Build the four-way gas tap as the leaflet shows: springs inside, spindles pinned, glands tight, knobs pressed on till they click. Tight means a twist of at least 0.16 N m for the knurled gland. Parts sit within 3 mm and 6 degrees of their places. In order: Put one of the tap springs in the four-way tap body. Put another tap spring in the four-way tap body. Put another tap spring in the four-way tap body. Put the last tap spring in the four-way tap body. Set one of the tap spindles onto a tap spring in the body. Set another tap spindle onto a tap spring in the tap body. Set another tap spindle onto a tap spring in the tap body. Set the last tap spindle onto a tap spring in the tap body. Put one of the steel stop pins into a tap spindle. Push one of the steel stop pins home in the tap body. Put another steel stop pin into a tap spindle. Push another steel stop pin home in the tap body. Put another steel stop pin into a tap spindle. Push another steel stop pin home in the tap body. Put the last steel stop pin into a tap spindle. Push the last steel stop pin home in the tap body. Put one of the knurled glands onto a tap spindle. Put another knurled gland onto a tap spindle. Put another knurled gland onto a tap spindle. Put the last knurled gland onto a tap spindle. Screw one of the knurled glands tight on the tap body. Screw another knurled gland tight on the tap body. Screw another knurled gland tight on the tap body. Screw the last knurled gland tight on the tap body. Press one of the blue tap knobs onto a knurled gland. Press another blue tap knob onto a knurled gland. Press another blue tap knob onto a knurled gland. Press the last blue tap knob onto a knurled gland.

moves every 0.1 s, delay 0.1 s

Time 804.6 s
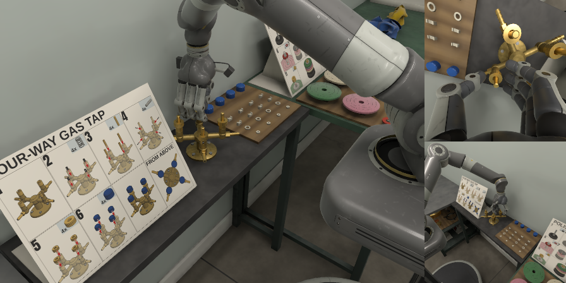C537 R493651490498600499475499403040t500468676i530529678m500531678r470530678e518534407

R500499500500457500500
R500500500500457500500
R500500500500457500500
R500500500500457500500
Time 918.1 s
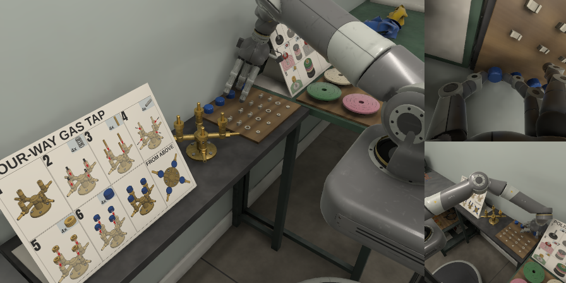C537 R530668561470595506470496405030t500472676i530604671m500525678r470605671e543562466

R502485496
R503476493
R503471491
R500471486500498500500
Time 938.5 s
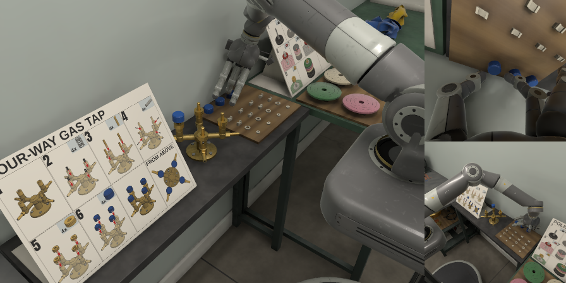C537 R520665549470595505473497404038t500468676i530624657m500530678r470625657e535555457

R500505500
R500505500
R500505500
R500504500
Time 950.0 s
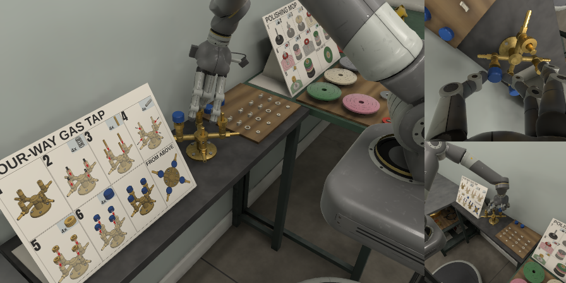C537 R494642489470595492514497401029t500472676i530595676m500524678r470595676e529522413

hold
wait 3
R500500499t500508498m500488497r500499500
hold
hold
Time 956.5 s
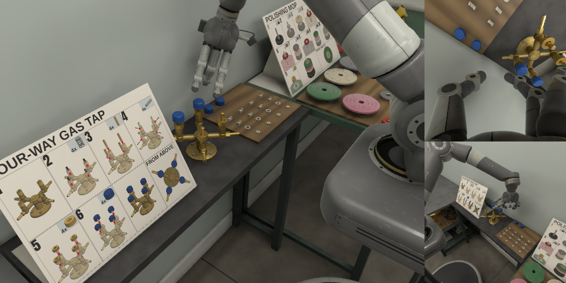C537 R501633513469595499492496400038t500468676i530623659m500530678r470624657e531525425

R511513532501508501500
R511517529501507501500
R511521528501507500500
R510524526501506500500
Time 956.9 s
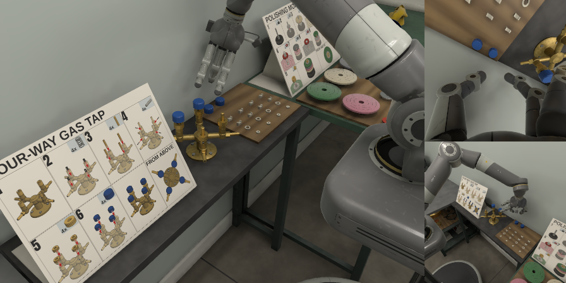C537 R506641526469595503481497402038t500468676i530623659m500530678r470624657e531533435

R510525524501506500500
R510527522501506500500
R508528518501504500500
R504528510500502500500
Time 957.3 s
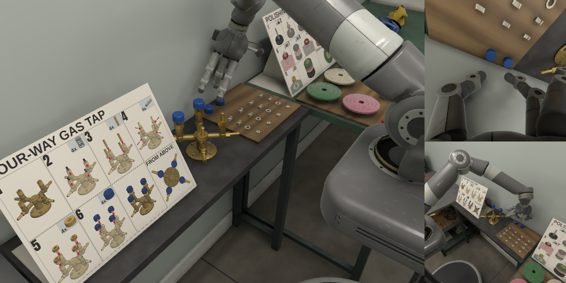C537 R510653536470595506473497404038t500468676i530623659m500530678r470624657e530542444

R501525503e495516507
R500520500
R500514500
R501507500
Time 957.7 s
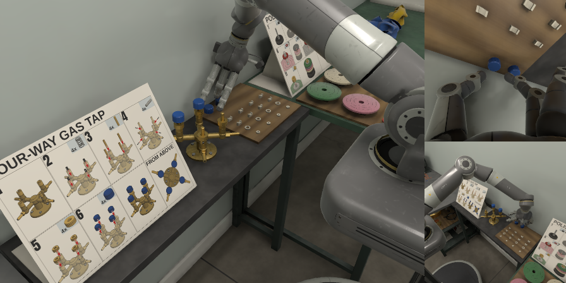C537 R510663537470595506472497404038t500468676i530623659m500530678r470624657e529548447

hold
hold
hold
R500500500
hold
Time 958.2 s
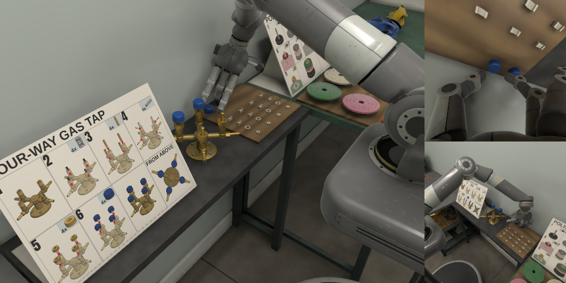C537 R510663537470595506472497404038t500468676i530623659m500530678r470624657e529548447

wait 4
R500502500
R500504500
R501506500
R501506500
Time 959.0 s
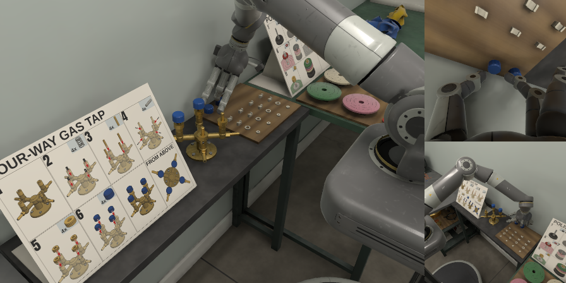C537 R510664537470595506472497404038t500468676i530623659m500530678r470624657e529549447

R501505500
R500504500
R500505500
R500505500
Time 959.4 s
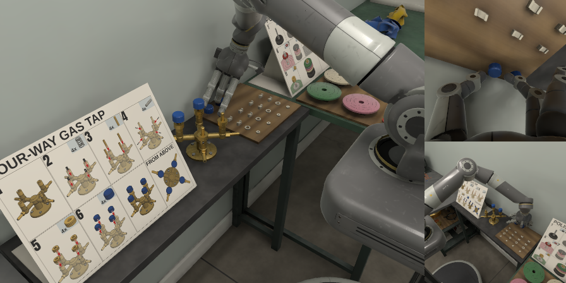C537 R511667537470595506472497404038t500468676i530623659m500530678r470624657e529551448

R500505500
R500504500
R500505500
R500505500
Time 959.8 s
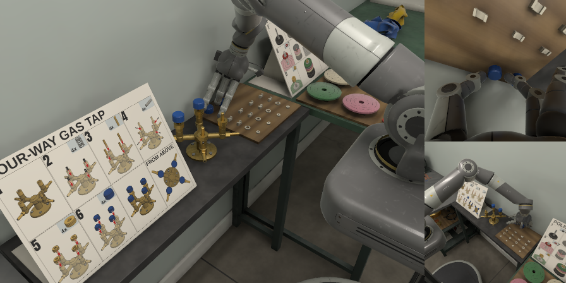C537 R511669537470595506472497404038t500468676i530623659m500530678r470624657e528552449

R500505500
R500505500
R500500500
R500499499t500499500
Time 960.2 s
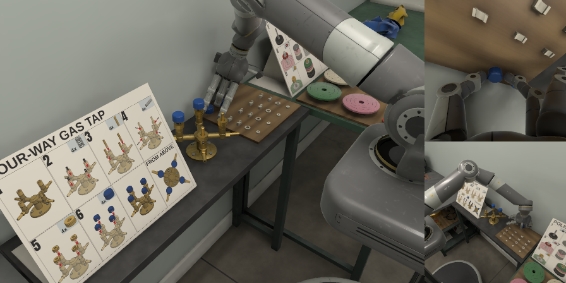C537 R511670537470595506472498404037t500469676i530623659m500530678r470624657e528552449

hold
hold
hold
hold
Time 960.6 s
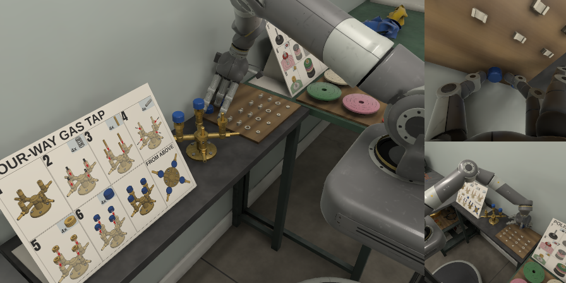C537 R511670537470595506472497404038t500468676i530623659m500530678r470624657e528552449

R501501500
Rt500504500i500502498m500496500
R500501500m500495500
Rt500504500
Rt500505500m500495500
Rt500505500m500495500
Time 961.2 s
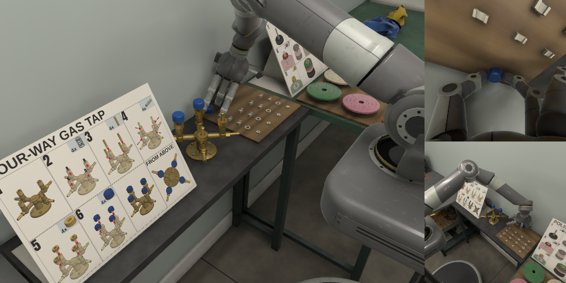C537 R511670537470595506472498404031t500471676i530622659m500525678r470624657e528552449

Rt500502499m500498499
Rt500504498i500501499m500493497r500497503
Rt500508497i500496503m500488495r500493506
Rt500509497i500492506m500488496
Ri500492507r500492506
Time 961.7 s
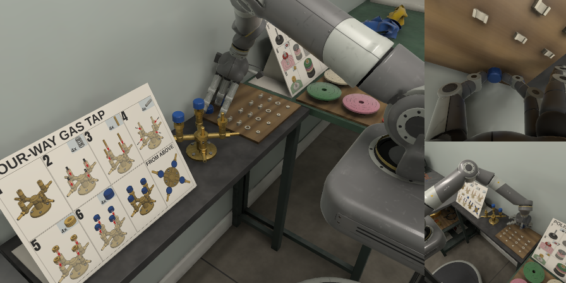C537 R511670537470595506472497404029t500471675i530616665m500523677r470619662e528552449

Ri500495504r500492506
Ri500498502r500492506
Ri500497502r500492505
Rr500492505
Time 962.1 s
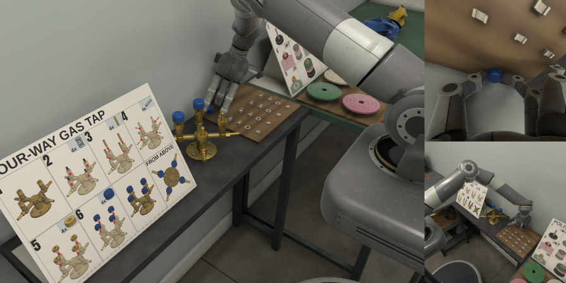C537 R511670537470595506472497404029t500471675i530609669m500523677r470610668e528552449

Rr500492505
Rr500492505
R500498499r500492504
R500496499
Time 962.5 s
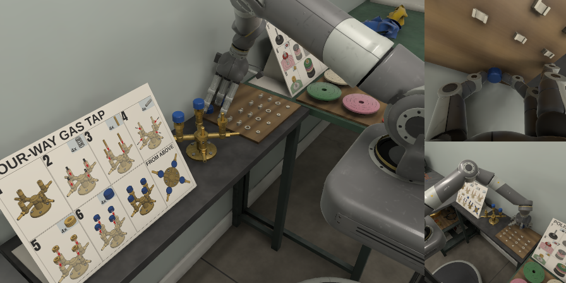C537 R511670537470595506472497404029t500471675i530606672m500524677r470601674e528552449

R501494500t500507499m500491498
R502492500t500504499m500495499r500497501
R502488499t500503499i500505497m500496499r500501499
R502483498t500503499i500506496r500504498
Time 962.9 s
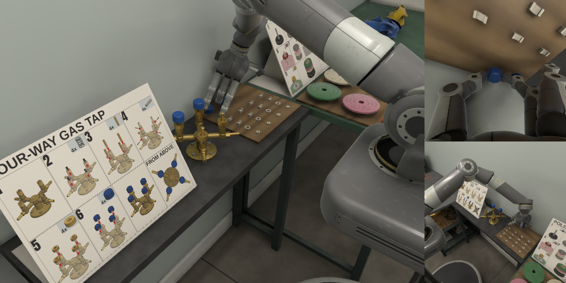C537 R511666537470595506472497404029t500472676i530606672m500524678r470596675e529550448

R503476496i500506496r500506497
R504470495i500504497r500506497
R503467493
R502469489500499500500
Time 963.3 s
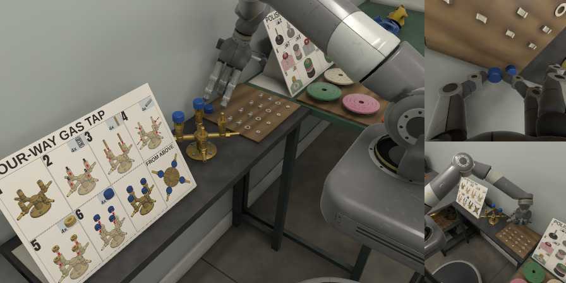C537 R513654534470595506472497404030t500471675i530611668m500525678r470603672e530541443

R500471484500498500500t500504499m500494498
R500474480500498500500i500502498m500495499r500499501
R498475477499497500500m500494498
R498476476499496500500t500505499i500502499m500492498r500496502
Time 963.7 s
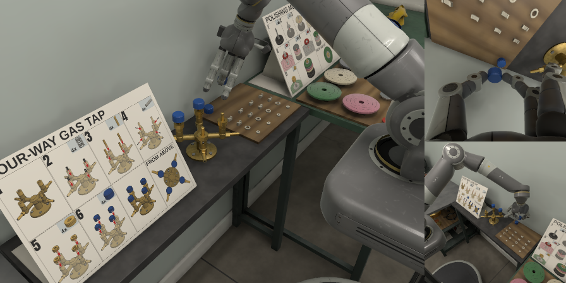C537 R513642526469595505476498403030t500472675i530608670m500525678r470603672e532531434

R497478476499497500500t500506498i500502499m500491497r500495502
R496480475499497500500t500507498m500490497r500495502
R495484473500497500500t500508498i500499500m500489497r500496502
R495488471500496500500m500488496r500497502
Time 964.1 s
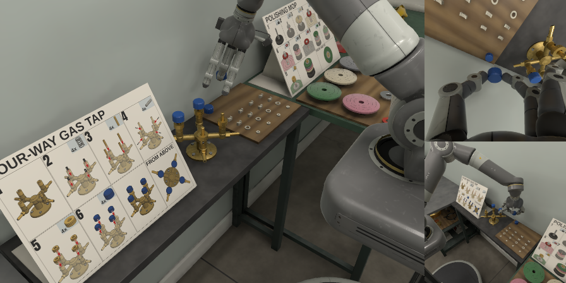C537 R511633514468595504480498402029t500472675i530608670m500524678r470598675e534521424

R494492469499496500500t500505499m500492498r500497502
R493496468499497499500t500504499m500493498r500499500e501490477
R492498468500497499500t500503499i500507495m500495498r500503499
R492498467500496500500i500509494m500495499r500506497
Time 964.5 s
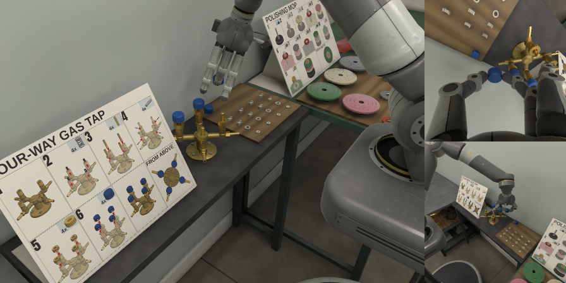C537 R508631500469595502485498401029t500472676i530602674m500524678r470596676e536516412

R493499467499496500500i500510493r500507497
R493499468499496500500i500509494r500505497
R492499467499496500500r500504498
R492499467500497500500
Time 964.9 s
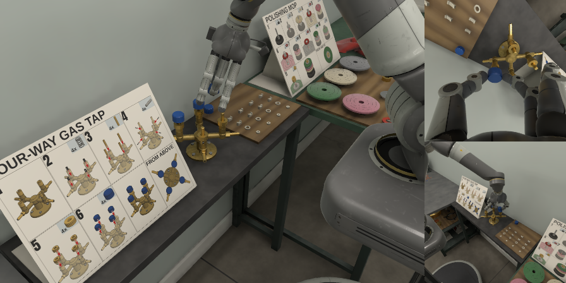C537 R504630485468595500492497400030t500472675i530608670m500525678r470603672e539510403

R493499467500497500500
R493499467499496499500
R492501467499496499500e507494480
R491503469
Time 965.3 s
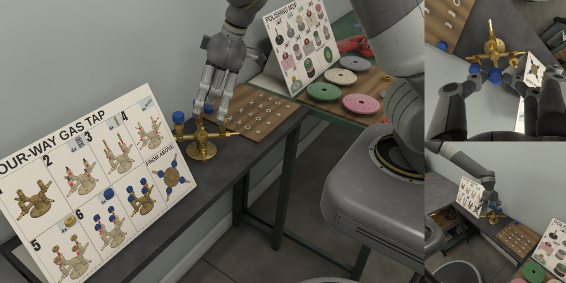C537 R501630470469595498497497400030t500472675i530610669m500525678r470604672e544506394

R493506473500499500500
R494509478
R495508484
R497506489
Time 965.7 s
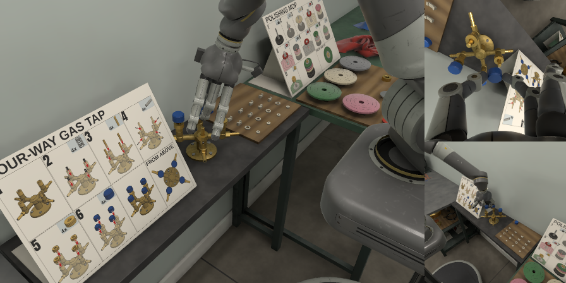C537 R498633460469595498498497400030t500472675i530610669m500525678r470604672e545505389

R499503494
hold
hold
hold
hold
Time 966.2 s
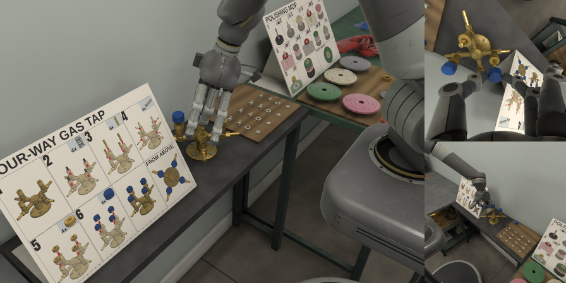C537 R498634458469595498498497400030t500472675i530610669m500525678r470604672e545505388

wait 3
Ri500504497m500493498r500501499
R499501500t500506498i500502499m500489496r500498501
R499503500t500507498i500500499m500488496r500496502
R499504500i500498501r500494503
R499505500i500497502r500494503
R500505500i500492505r500495502
